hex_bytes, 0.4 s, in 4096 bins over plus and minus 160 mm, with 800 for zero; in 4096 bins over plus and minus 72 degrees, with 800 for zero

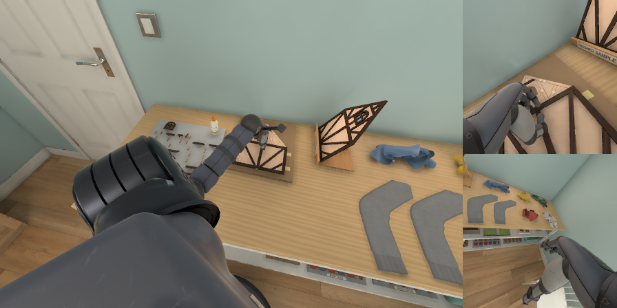R 505 243 -317, 0 100 0, 82 0 58, 96, tips 15 -12 123, 21 106 124, 4 106 125, -13 107 122, -28 104 102. L 151 623 574, 20 98 -9, -30 -3 -95, 5, tips 17 -32 106, 18 -62 108, 6 -43 74, -10 -40 66, -21 -39 60. Base. Head 55 50. Camera 652, 0 77 64, 100 0 0

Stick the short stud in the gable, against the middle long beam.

80080080080080080000080080080080080080080080080080080080080080080077F8A46C1801806800D137FF87280D7F6797801800800800800800800800800800800800800800800
